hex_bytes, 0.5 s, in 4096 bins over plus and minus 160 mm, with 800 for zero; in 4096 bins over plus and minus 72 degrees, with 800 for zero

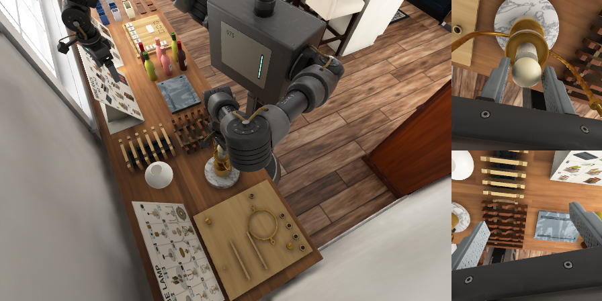R -426 614 674, 0 100 0, -73 0 68, 102. L -14 834 480, 0 100 0, -57 0 82, 41. Base. Camera 1079, 0 87 49, 100 0 0

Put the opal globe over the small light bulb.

8FC532AFC7FF7FF6A7C3C8166034C78008008009FF800800800
